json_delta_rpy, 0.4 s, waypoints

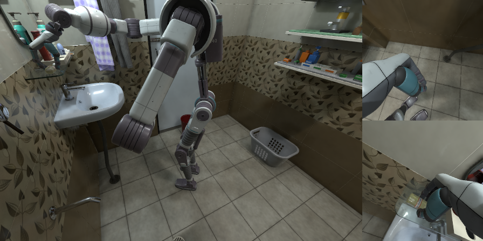R 726 305 1181, -2 4 -100, 79 61 1, 28, tips 22 33 153, 30 82 155, 5 82 154. L 341 168 640, 10 -54 -83, -23 -83 51, 0, tips 20 -47 153, 26 -64 155, 9 -55 85. Base. Camera -145 913 1417, 20 -78 -59, -97 -25 1

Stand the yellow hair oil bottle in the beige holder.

{"right": {"position": {"x": -0.3, "y": -3.1, "z": 33.4}, "grip": 0.11, "thumb": {"thumb_x": 2.0, "thumb_y": 22.7, "thumb_z": -6.6}, "index": {"index_x": -0.4, "index_y": -14.5, "index_z": -4.0}, "middle": {"middle_x": 0.3, "middle_y": -9.3, "middle_z": -3.1}}, "left": {"position": {"x": -0.2, "y": -0.1, "z": -0.2}, "thumb": {"thumb_x": 1.0, "thumb_y": -2.4, "thumb_z": -0.6}, "index": {"index_x": -0.2, "index_y": 2.5, "index_z": -0.3}}}
